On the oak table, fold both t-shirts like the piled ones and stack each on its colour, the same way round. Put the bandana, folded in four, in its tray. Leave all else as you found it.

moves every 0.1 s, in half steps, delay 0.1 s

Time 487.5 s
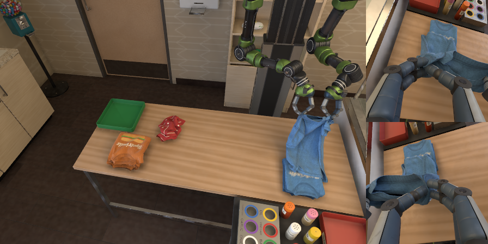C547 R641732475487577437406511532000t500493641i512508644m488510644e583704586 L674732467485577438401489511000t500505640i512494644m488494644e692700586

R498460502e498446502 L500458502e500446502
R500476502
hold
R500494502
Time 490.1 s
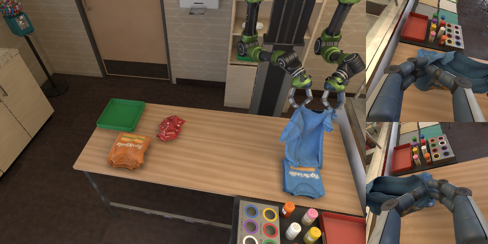C547 R623704458484563424405511529000t500493641i512508644m488510644e586698583 L658704450481563424402489516000t500505640i512494644m488494644e697697571

R460458473492500503500 L463460473
R457460472492500505500 L463460471492500501500
R458460474492500505500 L461460471492500501500
R456462474492500505500 L461460473492500501500
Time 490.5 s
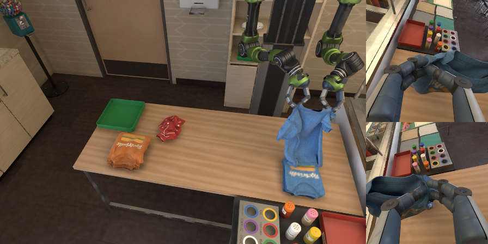C547 R616698453483559421405510528000t500493641i512508644m488510644e587698580 L652698445481559422402490517000t500505640i512494644m488494644e696698564

R456460474492498503500 L460460473492502501500
R454460474492498503500 L460460473492502501500
R454460474492498503500 L460460473492502501500i500518491
R452462474494500505500 L460460473492500501500
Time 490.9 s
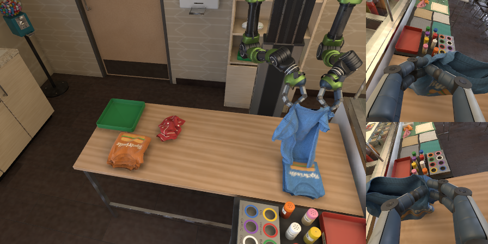C547 R610693449483556419404510527000t500493641i512508644m488510644e588698577 L646693441480557420402490518000t500505640i512494644m488494644e695698559

R452462476494500505500 L458462474492500501500
R454464478494500505500 L460464475
R465474485 L470474483496502498500
Ri500481491 L483482491
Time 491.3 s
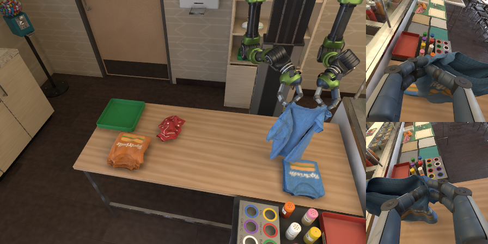C547 R603687445482553417404509526000t500493641i512508644m488509644e588698573 L639687436480554418402491518000t500505641i512494644m488494644e693698553

R492492499 L494492499
L500496502498500500500
Rt500521488m500482492
hold
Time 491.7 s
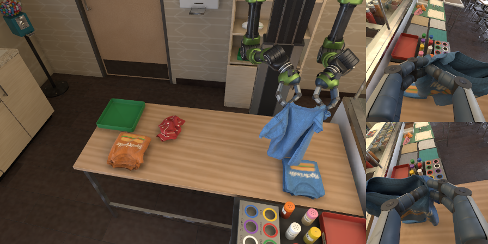C547 R601686444482553417404508526000t500493641i512508644m488509644e588697572 L638686435479553418402491519000t500505641i512494644m488494644e692698550

hold
Rm500482491
hold
Rt500522487 B501495500
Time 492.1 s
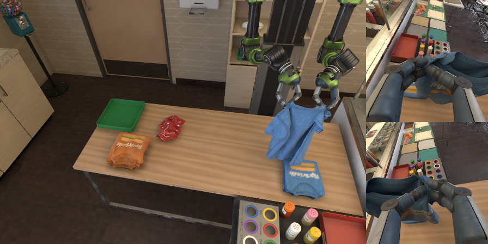C547 R601686444482553417404508526000t500493641i512508644m488509644e588697571 L638686435479553418402491519000t500505641i512494644m488494644e692698550

B504485500
B508473499
B512462499
B515452498
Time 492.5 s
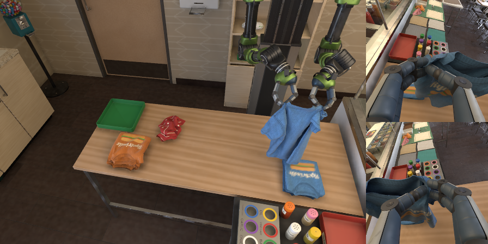C547 R592685443481553417404508527000t500493641i512508644m488509644e577697571 L629686435479553418402491519000t500505641i512494644m488494644e681698549

B517444498
B518440498
B519439499
B518440499
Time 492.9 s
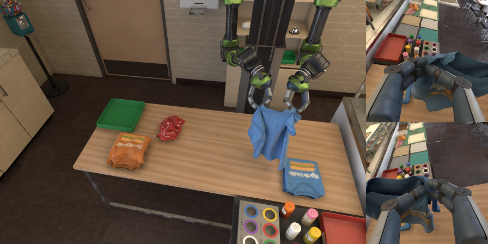C547 R566686441481553417404509527000t500493641i512508644m488509644e558697569 L603686432479553418402492520000t500505641i512494644m488494644e662698547

B517443498
B515448498
B513456499
B510466499
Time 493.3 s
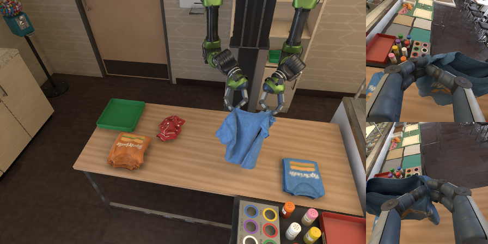C547 R539686440481553417404509527000t500493641i512508644m488509644e528697568 L575686431479553418402492520000t500505641i512494644m488494644e632698546

B507478499
hold
hold
hold
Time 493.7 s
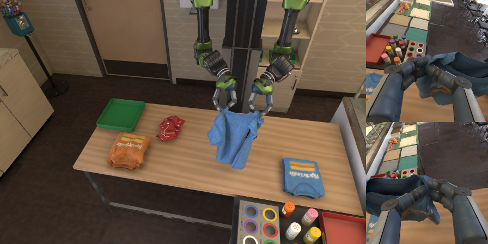C547 R532686439481553417404509528000t500493641i512508644m488509644e521697567 L569686430479553418402492520000t500505641i512494644m488494644e626698545

hold
hold
hold
hold
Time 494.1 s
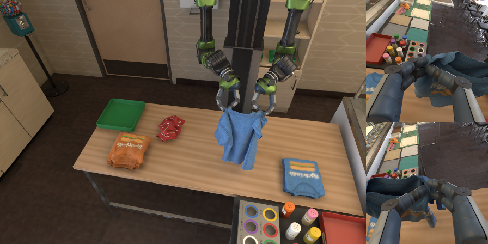C547 R535686440481553417404508528000t500493641i512508644m488509644e522697567 L571686430478553418402491520000t500505641i512494644m488494644e626698545

hold
hold
hold
hold
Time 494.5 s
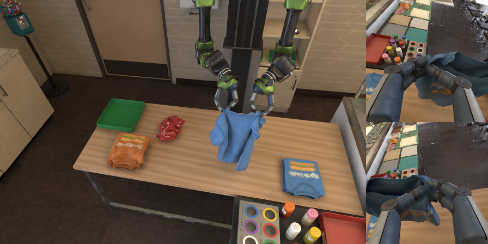C547 R533686439481553417404508528000t500493641i512508644m488509644e522697567 L570686430478553418402491520000t500505641i512494644m488494644e626698545

hold
hold
hold
hold
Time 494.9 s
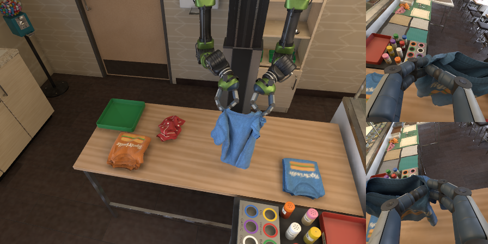C547 R533686439481553417404508528000t500493641i512508644m488509644e522697567 L570686430478553418402491520000t500505641i512494644m488494644e626698545

hold
hold
hold
hold
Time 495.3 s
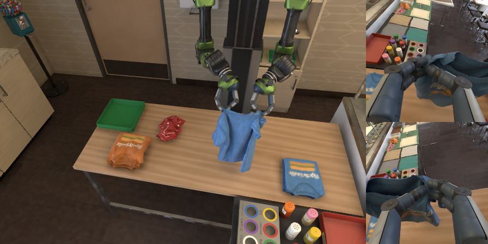C547 R534686439481553417404508528000t500493641i512508644m488509644e522697567 L570686430478553418402491520000t500505641i512494644m488494644e626698545

hold
hold
hold
hold
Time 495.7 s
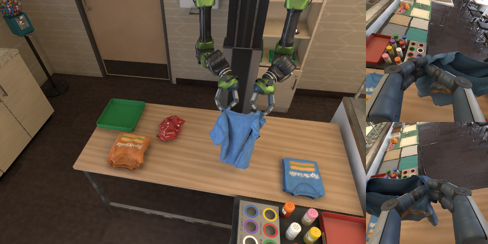C547 R533686439481553417404508528000t500493641i512508644m488509644e522697567 L570686430478553418402491520000t500505641i512494644m488494644e626698545

hold
hold
hold
hold
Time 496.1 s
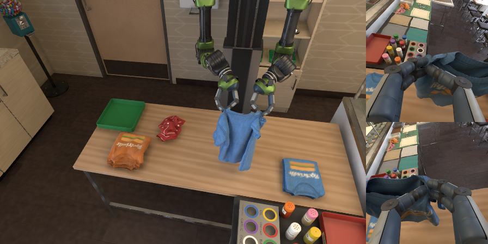C547 R534686439481553417404508528000t500493641i512508644m488509644e522697567 L570686430478553418402491520000t500505641i512494644m488494644e626698545

hold
hold
hold
hold
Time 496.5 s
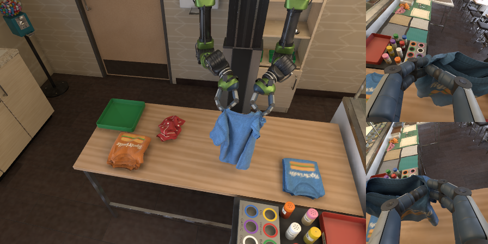C547 R533686439481553417404508528000t500493641i512508644m488509644e522697567 L570686430478553418402491520000t500505641i512494644m488494644e626698545

hold
hold
hold
hold
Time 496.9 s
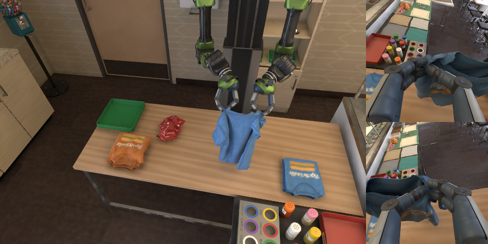C547 R533686439481553417404508528000t500493641i512508644m488509644e522697567 L570686430478553418402491520000t500505641i512494644m488494644e626698545

hold
hold
hold
hold
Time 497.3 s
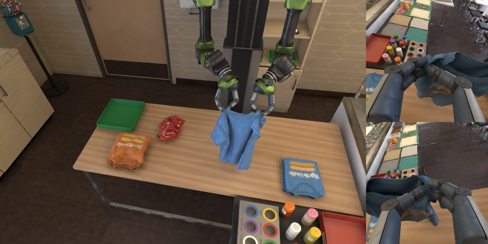C547 R533686439481553417404508528000t500493641i512508644m488509644e522697567 L570686430478553418402491520000t500505641i512494644m488494644e626698545

hold
hold
hold
hold
hold
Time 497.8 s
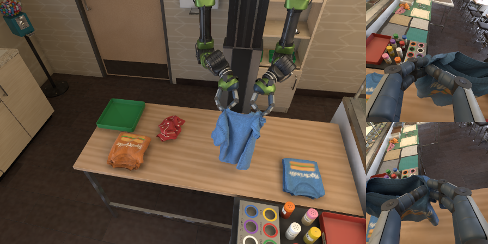C547 R533686439481553417404508528000t500493641i512508644m488509644e522697567 L570686430478553418402491520000t500505641i512494644m488494644e626698545

hold
hold
R493500489 L493500489
R486502473 L486502475
R479506462500498500500 L481506464500498500500
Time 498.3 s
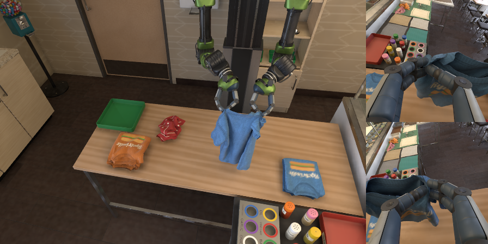C547 R533686438481553417404508528000t500493641i512508644m488509644e522697566 L569686429478553418402491520000t500505641i512494644m488494644e625697543

R476508458 L478510460502498500500
R477514462502498498500 L481512464
R479514470 L481514472502498500500
R480514480502498500500 L484514481
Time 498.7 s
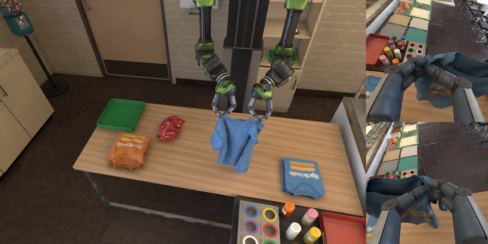C547 R530688432482553417404509527000t500493641i512508644m488509644e521697562 L566688423479554418402491519000t500505641i512494644m488494644e624697539

R485516487502498500500 L485516489502498500500t500480488
R486518495 L488520497
R486524499502500500500 L488524501504500500500
R486528503504500500500 L488528503
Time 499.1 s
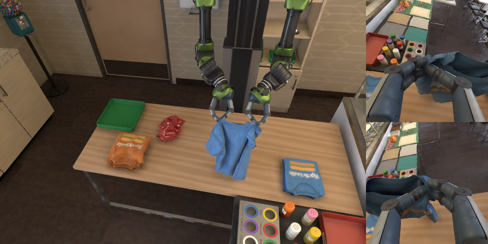C547 R527691430483554418404509526000t500493641i512508644m488509644e521696560 L564691421480555419402491518000t500505641i512494644m488494644e622696537

R488532505 L490532503504500498500
R490534505504500500500 L490536503504500498500
R490536505504500500500 L492538505504500498500
R493536509506500499500 L495538510504500500500
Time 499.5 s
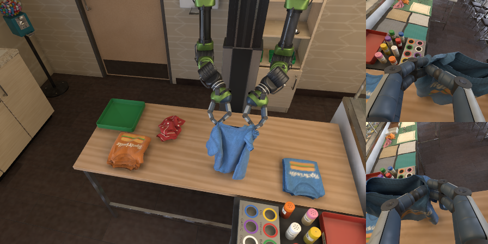C547 R525697430483556419404509527000t500493641i512508644m488509644e521697561 L562697421480556420402492518000t500505641i512494644m488494644e622697537

R497538514 L499538516506500499500
R502538526504500498500 L502540526
R505540536504500498500 L505540536506500499500
R506542546504500500500 L508542545
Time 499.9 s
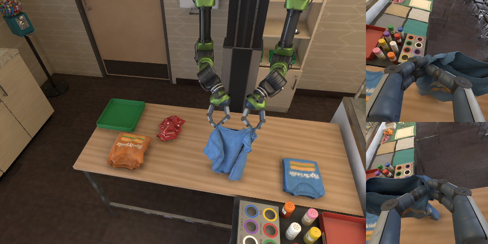C547 R525702432483558421404509527000t500493641i512508644m488509644e520697563 L562702423480558421402492518000t500505641i512494644m488494644e623697539

R509542551506500499500 L511542551506500499500
R509542553 L511544553
R511544553504500500500 L511546553504500498500
R510546549504500500500 L511546551504500498500
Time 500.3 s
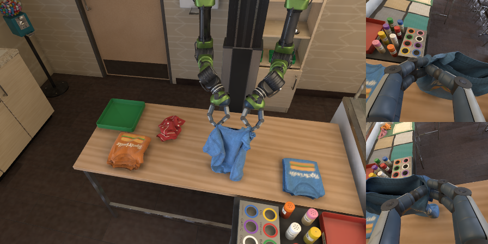C547 R526710440483561422404508527000t500493641i512508644m488509644e521698573 L563710432481561423402492518000t500505641i512494644m488494644e627698548

R510546547504500500500 L510548549504500500500
R508546547504500500500 L510548549504500500500
R508546549504500500500 L510548549504500500500
R508546549504500500500 L511548551504500500500
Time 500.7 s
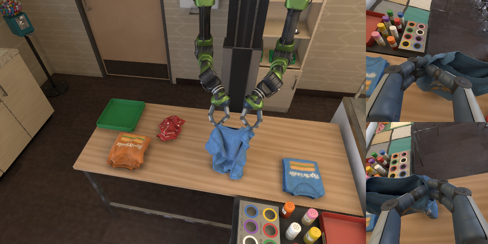C547 R528717447483562423404508527000t500493641i512508644m488509644e521698579 L564716438481562424402492518000t500505641i512494644m488494644e629698553

R511548551 L513548551504500500500
R511548551504500500500 L513548551504500500500
R511548551 L513548551504500498500
R509550551504498498500 L511550551
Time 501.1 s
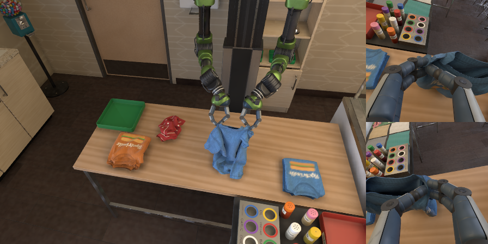C547 R529724454484564425404508528000t500493641i512508644m488509644e521697586 L566724446481564425402492518000t500505641i512494644m488494644e633698560

R509550551 L511552553504500500500
R511552553504500500500 L511552553
R511552555 L513552555504500500500
R511552555502500500500 L513552555
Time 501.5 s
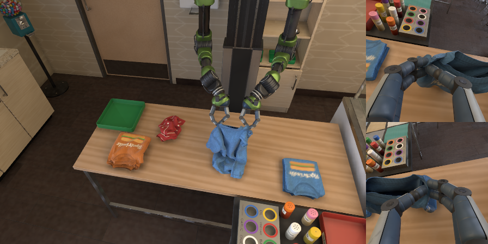C547 R531732462484565426404508527000t500493641i512508644m488509644e521696594 L568732454481565427402492518000t500505641i512494644m488494644e636697567

R511552555502500500500 L513554557
R511554557 L515554557502500500500
R511552555502500500500 L513552555
R508538541 L510538541
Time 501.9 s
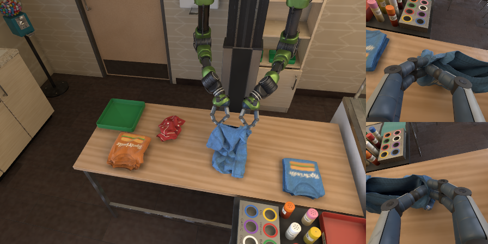C547 R533741471484566427404508528000t500493641i512508644m488509644e520695601 L570741462482566428402492518000t500505641i512494644m488494644e640695572

L506522524
R503508510
hold
hold
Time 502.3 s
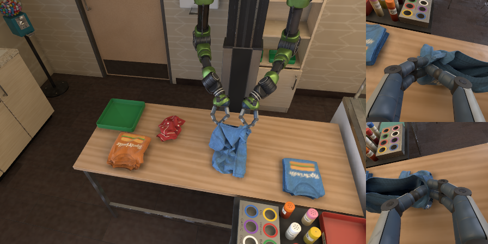C547 R534745475484566427404508528000t500493641i512508644m488509644e519694605 L571745466481567428402492518000t500505641i512494644m488494644e643694575

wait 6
Ri500480490
hold
hold
hold
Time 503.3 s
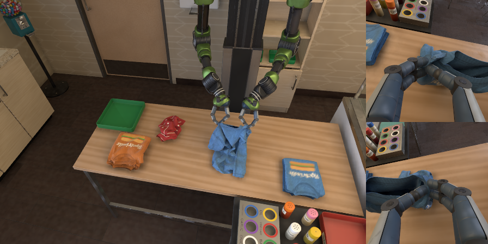C547 R534745474485566427404508528000t500493641i512508644m488509644e519694605 L571745466481567428402492518000t500505641i512494644m488494644e643694575

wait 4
R501512516504500498500 L503512516504498500500
R505526532506500497500 L509526531506498499500
R508538543508502497500 L512538543508498499500
R510542547508502497500 L512540547508498499500
R510542547506502495500 L512542547508498499500
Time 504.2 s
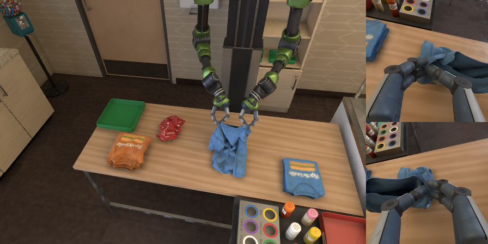C547 R535749479485569429405509528000t500493641i512508644m488509644e518693608 L572749470482569430402491516000t500505641i512494644m488494644e645693578

R510542547506502495500 L512542547508498501500
R510542547508502495500 L512544547508498501500
R508540545 L510542545508498501500
R508540545506502497500 L510540543508498499500
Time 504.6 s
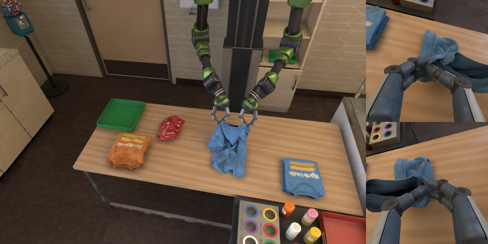C547 R536755486486572432405510530000t500493641i512508644m488509644e516691611 L573755477483572432402490515000t500505641i512494644m488494644e648692580

R508542545506502497500 L512542543508498499500
R510542543506502497500 L512540543506498499500
R508540541506502497500 L512540543506498499500
R508540541506500497500 L510540541
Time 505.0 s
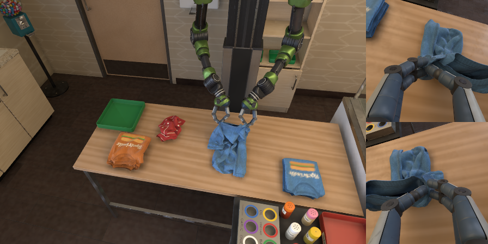C547 R538762493486574434406511531000t500493641i512508644m488509644e514690614 L575762484484574435401490514000t500505641i512494644m488494644e651690581

R508540539506500497500 L510540541506498501500
R508538539 L510540539
R507538537504500500500 L511540537504500500500
R507538537504500500500 L509540537504500500500
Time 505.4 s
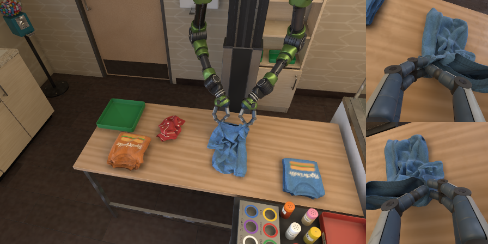C547 R539768498487576436406511532000t500493641i512508644m488509644e512690615 L576767490484576437401489513000t500505641i512494644m488494644e654690581

R508540539504500500500 L511540537
R508542539 L511542537504500500500
R508544539504500500500 L511544539
R507544537 L509544537504500498500
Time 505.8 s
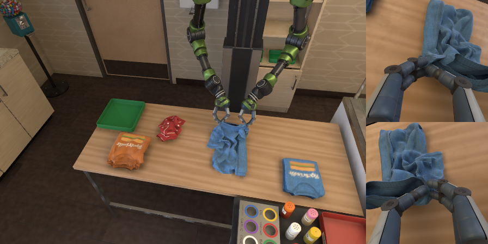C547 R540774504487577437406511532000t500493641i512508644m488509644e509689615 L578774495484577438401489512000t500505641i512494644m488494644e656689580

R507544537 L509542537
R505542536502500500500 L509542535
R505540534502500500500 L509540535502500500500
R505536532 L511538531
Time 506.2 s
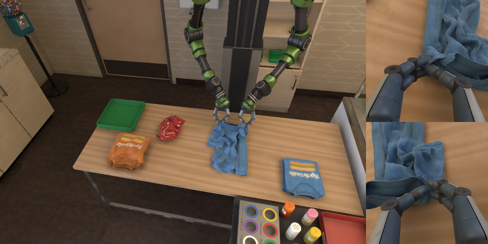C547 R542780510487578438406510532000t500493641i512508644m488509644e506689614 L579780501484578439401490512000t500505641i512494644m488494644e659689578

R505534530502500500500 L511534529502500500500
R504528526 L508528525
R502524524502500500500 L506522522
R502518520 L506518518
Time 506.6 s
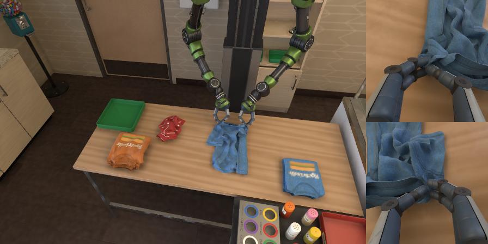C547 R543786514488578439406511533000t500493641i512508644m488509644e503689613 L580785506484578440401490512000t500505641i512494644m488494644e661689575

R501514516 L507514513502500498500
R501508512502500500500 L505508512
R501504512t500521488i500482491m500483492 L505504510502500500500t500482490i500516492m500516492
R501500510506500499500t500519490i500483492m500485493 L503500510506500499500t500487494i500512494m500512494
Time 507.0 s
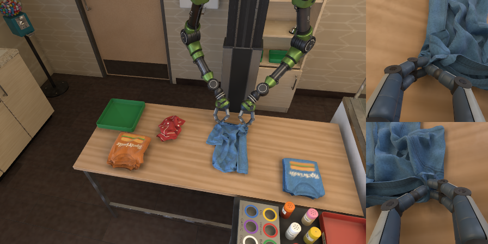C547 R543788516488579439406510533000t500493641i512508644m488509644e501689612 L581788508485579440401490513000t500505641i512494644m488494644e662689573

R499498508508500497500t500518490i500484492 L505500508508500499500t500490496i500510496m500510496
R499498506512500497500t500512494i500489495m500490495 L505498506512500499500t500494498i500506497m500506497
R497498506514498497500t500499501i500501500m500501500 L507498505514500497500t500504502i500497500m500497500
R497498508516498497500t500490504i500508502m500508502 L508498505518500494500t500512504i500490502m500490502
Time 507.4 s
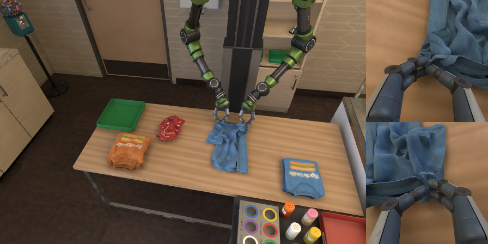C547 R543788518489581442406511533000t500492641i512508645m488509644e501689613 L581788509484580443401489512000t500506641i512494645m488494645e663689574

R495500510518500498500t500488504i500510502m500510503 L510500505518498494500
R495498508520500496500t500488503i500510502m500510502 L508500503520498494500t500512503i500489502m500489502
R493498509520500496500t500494501i500506501m500505501 L508500505520500494500t500505501i500495501m500495501
R495498508522500496500t500497500i500504500m500504500 L508498505520500494500t500505500i500495500m500494500
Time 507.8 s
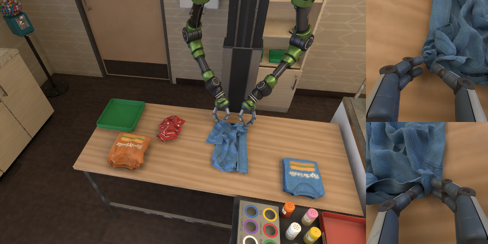C547 R543788519491586449406509533019t500481646i512517647m488517647e504688615 L582788510486586450401491511016t500517645i512484647m488484647e661689578

R495498508522500496500t500498500 L509498507520500494500
R497498510522500496500 L509498509522500494500i500497500
R497498514522502496500m500501500 L509498513524498496500i500498500
R498496520524502494500 L509496515526498496500
